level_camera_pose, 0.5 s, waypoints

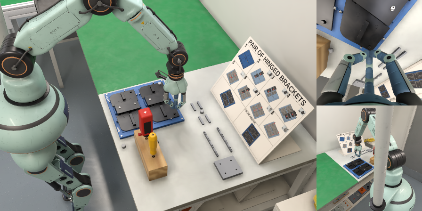R 63 1055 957, 0 100 -9, 94 3 34, 0, tips 0 -7 147, 7 4 147, -7 4 147. Base. Camera 1927, 0 74 67, 100 1 0
R516764489500600491594503534000t500500500i500500500m500500500 B500500500

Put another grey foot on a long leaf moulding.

R515764488499600491596504526002t500495499i504502499m496502499
